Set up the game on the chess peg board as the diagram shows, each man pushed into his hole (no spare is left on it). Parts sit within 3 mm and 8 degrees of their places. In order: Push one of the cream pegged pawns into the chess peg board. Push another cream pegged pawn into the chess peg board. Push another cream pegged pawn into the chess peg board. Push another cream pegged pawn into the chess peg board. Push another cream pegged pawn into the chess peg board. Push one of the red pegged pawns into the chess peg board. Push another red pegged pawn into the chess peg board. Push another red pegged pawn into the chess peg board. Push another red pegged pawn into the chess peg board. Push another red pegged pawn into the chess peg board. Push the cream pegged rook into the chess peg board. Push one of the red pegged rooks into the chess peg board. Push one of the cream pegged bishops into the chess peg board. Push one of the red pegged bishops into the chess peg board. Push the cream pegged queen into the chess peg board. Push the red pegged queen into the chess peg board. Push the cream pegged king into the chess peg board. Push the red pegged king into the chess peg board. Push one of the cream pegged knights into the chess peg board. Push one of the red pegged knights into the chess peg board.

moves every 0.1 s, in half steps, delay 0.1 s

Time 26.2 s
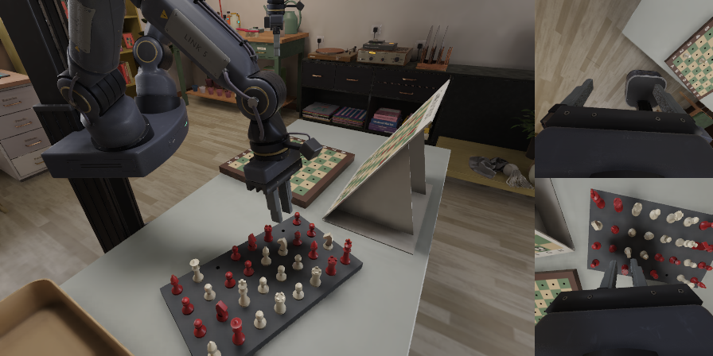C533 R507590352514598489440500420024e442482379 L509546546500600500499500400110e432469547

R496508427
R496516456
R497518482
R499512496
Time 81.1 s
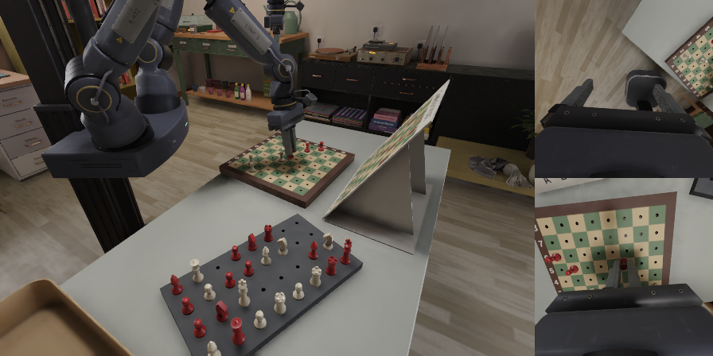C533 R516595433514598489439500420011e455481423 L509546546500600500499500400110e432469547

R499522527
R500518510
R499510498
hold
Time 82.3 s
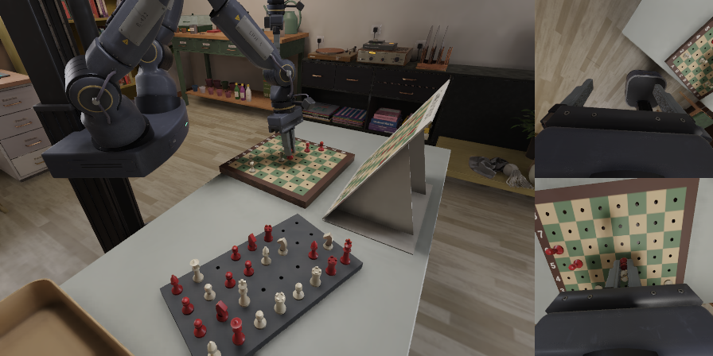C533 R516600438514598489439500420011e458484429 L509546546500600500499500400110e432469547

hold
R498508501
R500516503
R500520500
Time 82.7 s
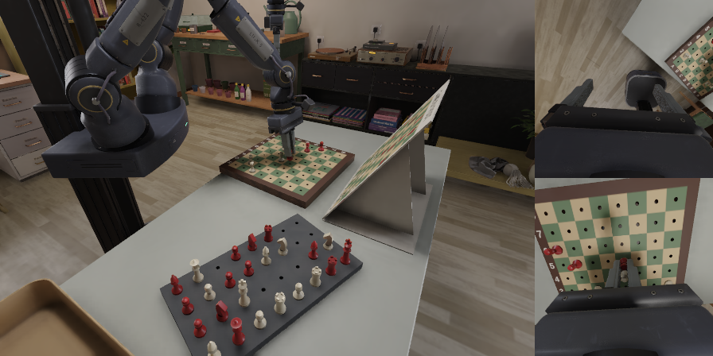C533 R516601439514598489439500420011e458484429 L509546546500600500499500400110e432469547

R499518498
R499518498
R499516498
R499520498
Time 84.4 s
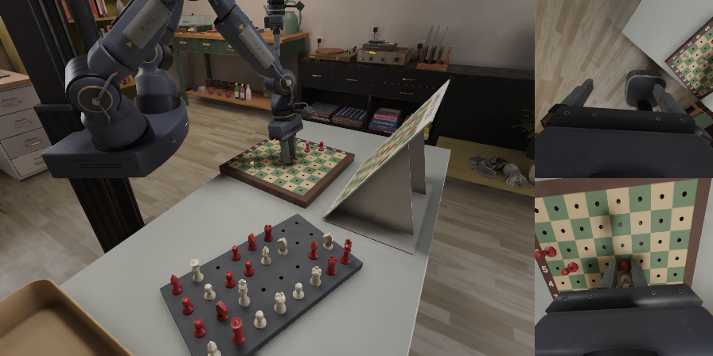C533 R517606439514598489439500420024e461488431 L509546546500600500499500400110e432469547

R495450489
R488440472
R478452440
R467474411
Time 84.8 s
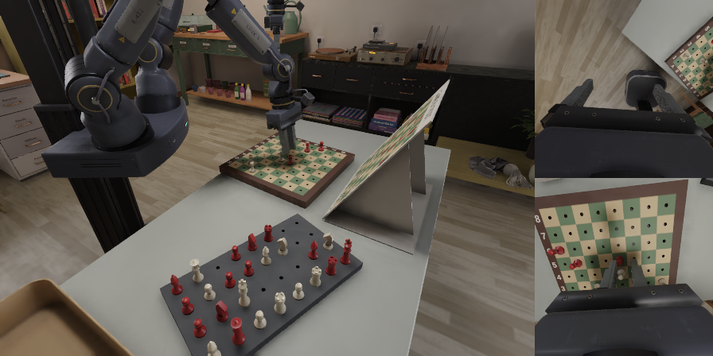C533 R514594432514598489439500420024e454479423 L509546546500600500499500400110e432469547

R461488395
R459492392
R460494394
R460494394
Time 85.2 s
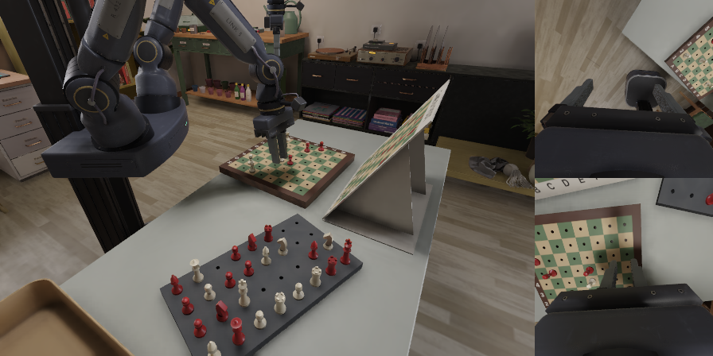C533 R506592410514598489439500420024e447474410 L509546546500600500499500400110e432469547

R459494392
R460494394
R461492395
R461492398
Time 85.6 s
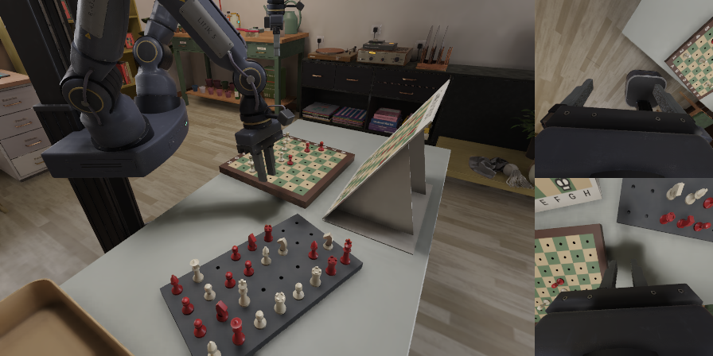C533 R499591390514598489440500420024e442473399 L509546546500600500499500400110e432469547

R460492394
R460494394
R460494397
R461494398
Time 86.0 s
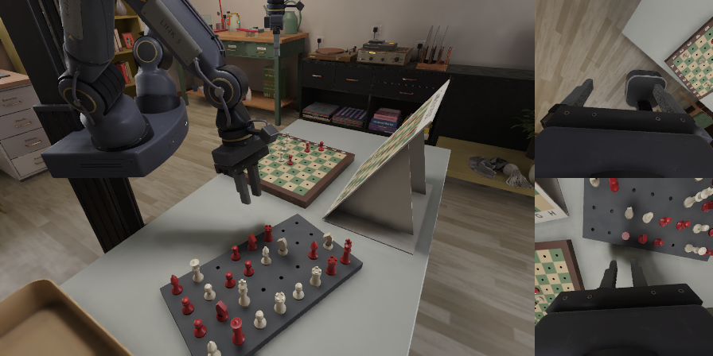C533 R490590367514598490439500420024e434472388 L509546546500600500499500400110e432469547

R465500408
R473506426
R482514457
R492518481
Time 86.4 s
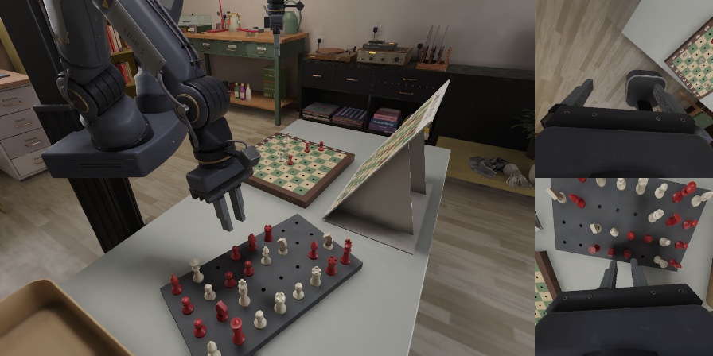C533 R483591349514598489439500420024e429474380 L509546545500600500499500400110e432469547

R497514495
R497506500
hold
hold
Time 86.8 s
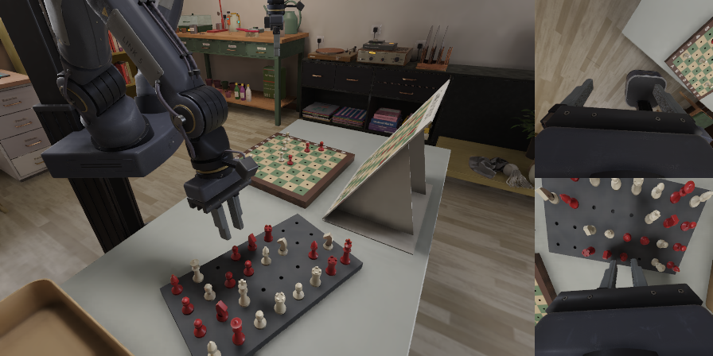C533 R483594348514598489439500420024e430476378 L509546546500600500499500400110e432469547

hold
hold
hold
R500498503
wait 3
R498518501
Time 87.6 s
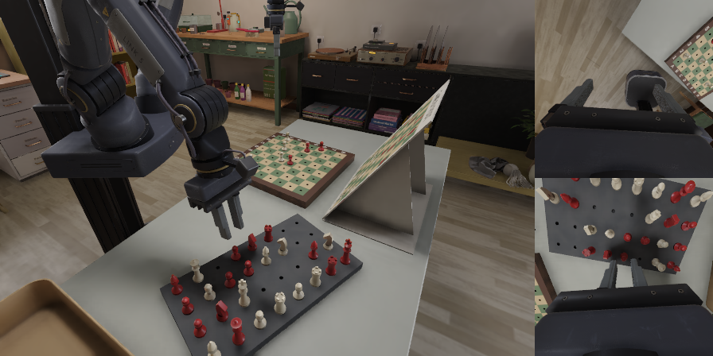C533 R483593348514598489439500420024e430476378 L509546546500600500499500400110e432469547

R500538503
R500554503
R501558502
R498548501
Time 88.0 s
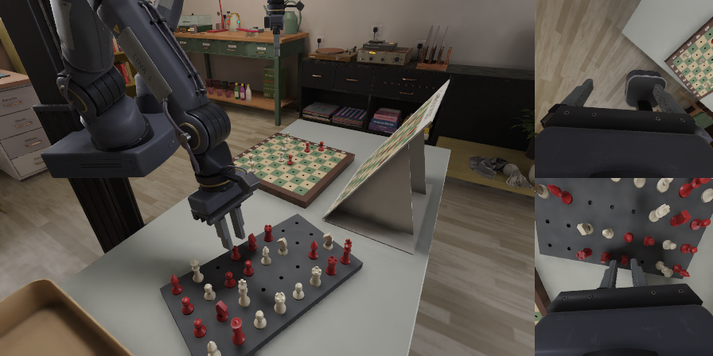C533 R483603349514598489439500420024e435479376 L509546546500600500499500400110e432469547

R498526501
R498510501
hold
hold
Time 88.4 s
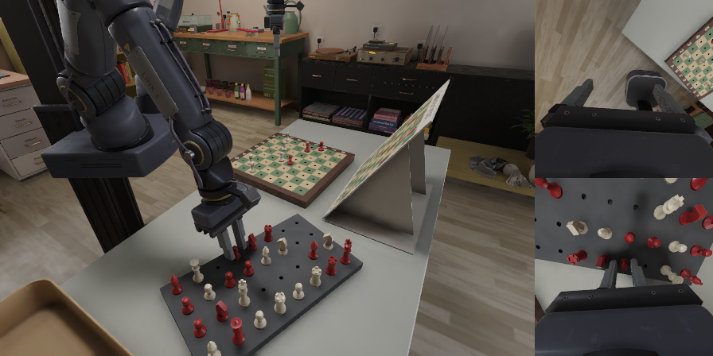C533 R483608349514598489439500421024e439483375 L509546546500600500499500400110e432469547

R498498501500500500476
hold
hold
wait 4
R497486500
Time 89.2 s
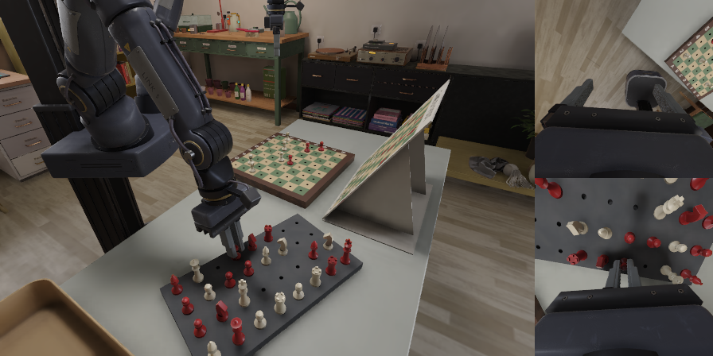C533 R483608349514598489439500420011e439483375 L509546546500600500499500400110e432469547

R498470501
R500448503
R503432508
R516430533
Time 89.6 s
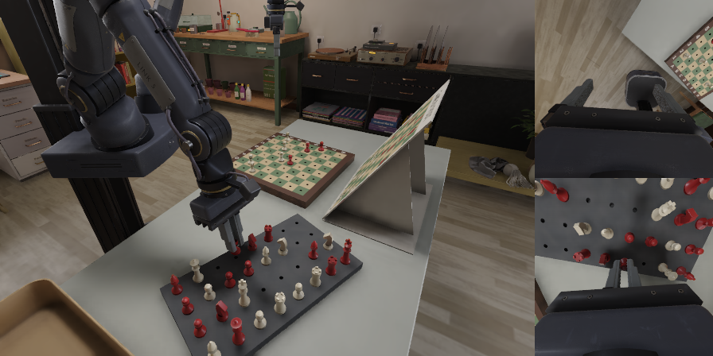C533 R483602349514598489439500420011e436480376 L509546545500600500499500400110e432469547

R532442563
R544468581
R550490589e527498535
R550504592
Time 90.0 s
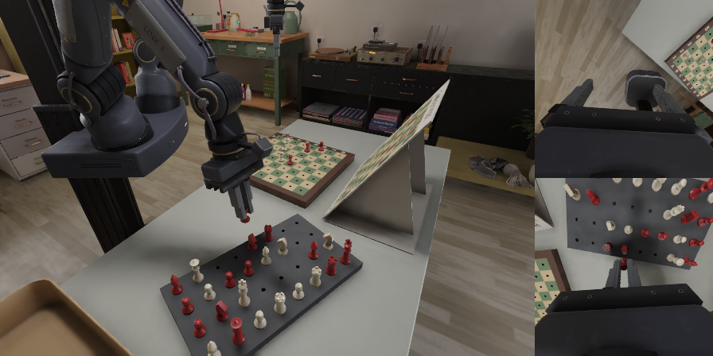C533 R490591360514598489439500420011e433474385 L509546546500600500499500400110e432469547

R551506594
R551506594
R551506594
R550506592
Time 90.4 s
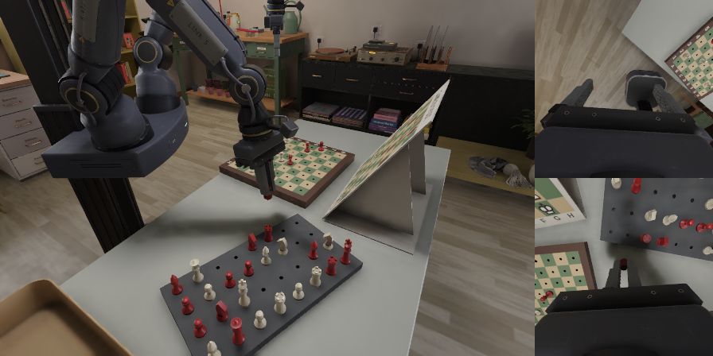C533 R501592380514598489439499421011e442475393 L509546546500600500499500400110e432469547

R552504595
R552504595
R550506592
R550506592
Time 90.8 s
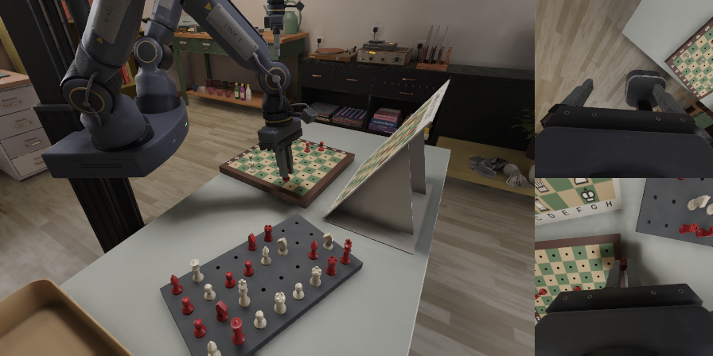C533 R513593400514598489439499421011e451478405 L509546546500600500499500400110e432469547

R549508588
R539518570
R526528548
R510526522
